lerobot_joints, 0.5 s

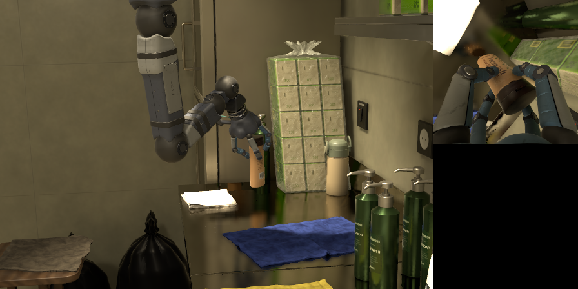R joints 29 0 128 1 -97 40, 347 -194 962, 46 -25 -85, 25 -88 40, 42, tips 0 -28 146, 29 -1 146, -1 30 146, -30 1 146. Torso joints 449. Base. Camera -1540 -535 1369, 95 24 -20, 24 -97 -3
{"j1.pos": 29.1, "j2.pos": 0.1, "j3.pos": 128.4, "j4.pos": 1.1, "j5.pos": -96.8, "j6.pos": 39.6, "grip.pos": 28, "thumb_x.pos": 0.0, "thumb_y.pos": -28.2, "thumb_z.pos": 146.2, "index_x.pos": 28.6, "index_y.pos": -1.1, "index_z.pos": 145.7, "middle_x.pos": -0.9, "middle_y.pos": 29.5, "middle_z.pos": 146.4, "ring_x.pos": -30.3, "ring_y.pos": 1.0, "ring_z.pos": 146.3, "t1.pos": 448.7, "forward.pos": 0.0, "left.pos": 0.0, "turn_left.pos": 0.0}

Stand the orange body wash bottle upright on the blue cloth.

{"j1.pos": 46.9, "j2.pos": -5.2, "j3.pos": 135.2, "j4.pos": -2.0, "j5.pos": -98.0, "j6.pos": 41.3, "grip.pos": 18, "thumb_x.pos": 0.0, "thumb_y.pos": -8.5, "thumb_z.pos": 137.4, "index_x.pos": 4.7, "index_y.pos": 3.9, "index_z.pos": 133.7, "middle_x.pos": 1.9, "middle_y.pos": 1.5, "middle_z.pos": 133.4, "ring_x.pos": -3.3, "ring_y.pos": -4.0, "ring_z.pos": 132.3, "t1.pos": 448.8, "forward.pos": 0.0, "left.pos": -0.1, "turn_left.pos": 0.0}
